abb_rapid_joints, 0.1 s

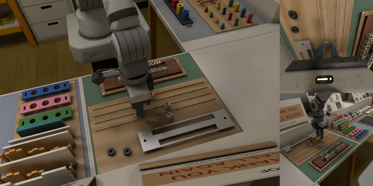R joints -6 27 112 0 41 96, 545 54 846, 0 0 -100, -100 0 0, 26. Torso joints 415. Camera 921 -12 1349, -64 13 -75, 27 96 -6
MoveAbsJ [-6.3,27.3,111.6,0.0,41.2,96.0], vmax, fine, tool0;
g_MoveTo 25.7;
Set_torso [415.1];

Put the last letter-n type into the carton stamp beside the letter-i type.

MoveAbsJ [-6.3,28.5,112.2,0.0,39.4,96.1], vmax, fine, tool0;
